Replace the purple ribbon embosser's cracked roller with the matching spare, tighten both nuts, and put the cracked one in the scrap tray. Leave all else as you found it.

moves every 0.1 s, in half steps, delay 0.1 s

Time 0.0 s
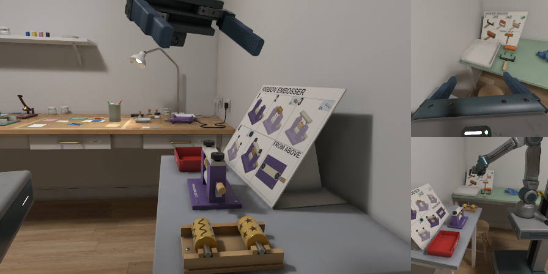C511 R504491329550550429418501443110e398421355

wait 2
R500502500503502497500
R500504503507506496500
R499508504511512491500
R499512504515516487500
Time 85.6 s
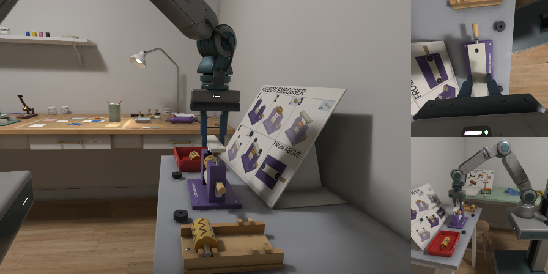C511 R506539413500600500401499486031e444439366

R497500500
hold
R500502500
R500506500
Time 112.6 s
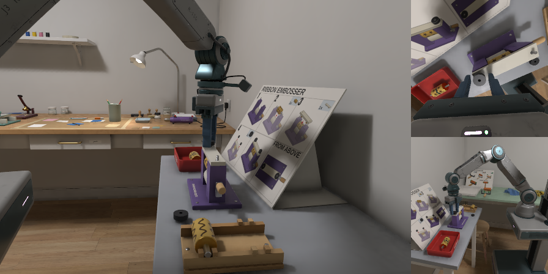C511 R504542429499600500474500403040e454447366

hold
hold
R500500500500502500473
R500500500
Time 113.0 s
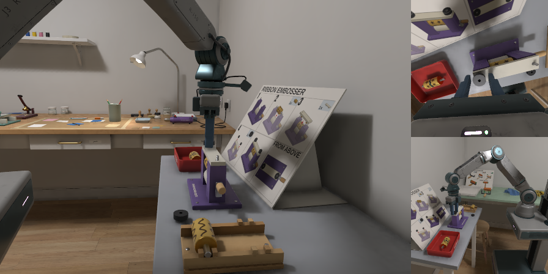C511 R504542429500600500495500400040e454448365

hold
hold
R501500499500506500500
R501500499500544500500
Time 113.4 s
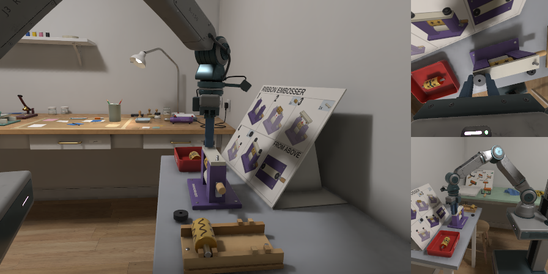C511 R504542429500600500494500400027e454448365

R500500500500586500500
R500500500501606499500
R500500500500610497500
R500500500499610499500
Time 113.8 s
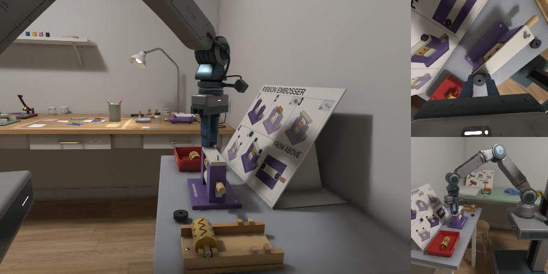C511 R504542429499600500439500421027e451446368

R500500500499610499500
R501500501499610499500
R503500500499610499500
R503500500500610497500
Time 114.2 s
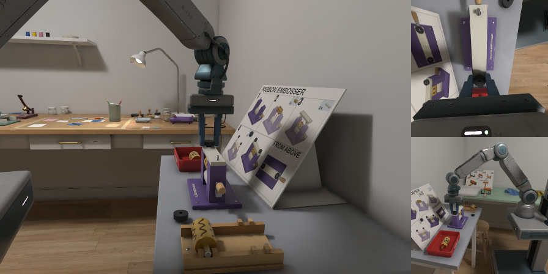C511 R504542429499600500401499489027e447444374

R503500500500610497500
R503500500499610499500
R503500500499610499500
R503500500500610497500
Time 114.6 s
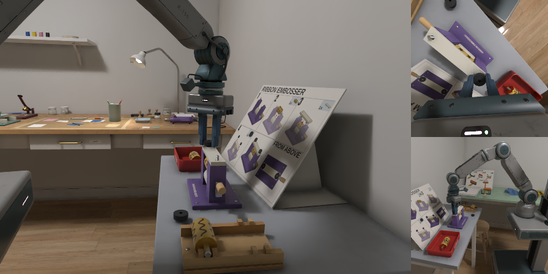C511 R504542429499600500423499564027e443442379

R503500500500610497500
R503500500499610499500
R503500500499610499500
R504500498499610499500
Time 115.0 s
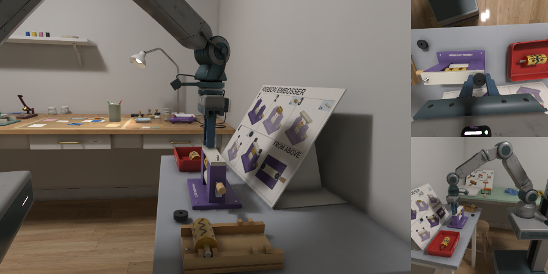C511 R504542429499600501492499600027e440442384

R504500498497610497500
R504500498497610497500
R504500498499606499500
R504500498499588499500
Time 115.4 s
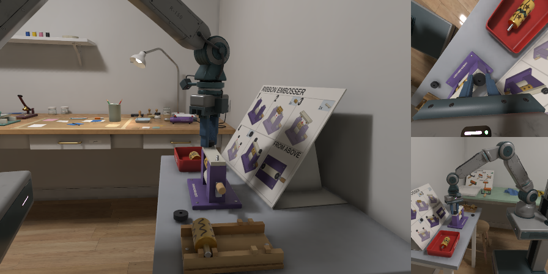C511 R504542429500600501565499576027e436442389

R504500498499570499500e495502511
R504500498499560499500
R504500498499556499500
R504500498499542499500
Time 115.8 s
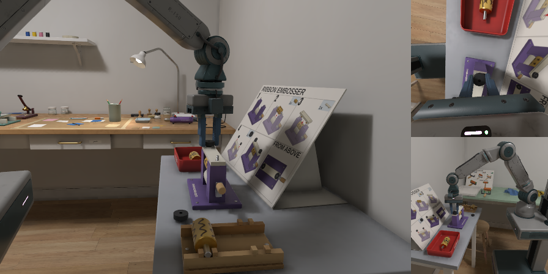C511 R504542429500600500594500535027e435442392

R504500498499528499500
R500500500500496500500
hold
hold
